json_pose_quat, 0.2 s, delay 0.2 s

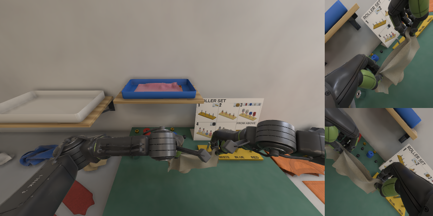R 406 -220 223, 3 1 -100, 96 28 3, 0, tips 17 44 122, 21 59 126, 4 53 124, -13 49 122, -27 51 109. L 405 -60 199, 4 -5 -100, -94 33 -6, 0, tips 16 -46 121, 20 -60 125, 4 -58 126, -13 -53 122, -28 -54 109. Base. Head 0 32. Camera 111 -1 613, 85 0 -52, 0 -100 0
{"right": {"position": [0.406, -0.220, 0.223], "rotation": [0.009, 0.602, 0.799, 0.013], "gripper": 0.000, "thumb": [0.017, 0.044, 0.122], "index": [0.021, 0.059, 0.126], "middle": [0.004, 0.053, 0.124], "ring": [-0.013, 0.049, 0.122], "little": [-0.027, 0.051, 0.109]}, "left": {"position": [0.405, -0.060, 0.199], "rotation": [0.003, -0.577, 0.816, -0.035], "gripper": 0.000, "thumb": [0.016, -0.046, 0.121], "index": [0.020, -0.060, 0.125], "middle": [0.004, -0.058, 0.126], "ring": [-0.013, -0.053, 0.122], "little": [-0.028, -0.054, 0.109]}, "base": [0.000, 0.000, 0.000], "head": [0.003, 0.550]}

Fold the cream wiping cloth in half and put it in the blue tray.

{"right": {"position": [0.411, -0.184, 0.271], "rotation": [0.009, 0.607, 0.795, 0.010], "thumb": [0.021, 0.080, 0.099], "index": [0.020, 0.032, 0.113], "middle": [0.005, 0.042, 0.118]}, "left": {"position": [0.409, -0.032, 0.225], "rotation": [-0.010, -0.577, 0.815, -0.051], "thumb": [0.021, -0.078, 0.101], "index": [0.020, -0.035, 0.114], "middle": [0.005, -0.045, 0.119], "ring": [-0.012, -0.053, 0.122], "little": [-0.028, -0.055, 0.109]}, "head": [0.006, 0.551]}
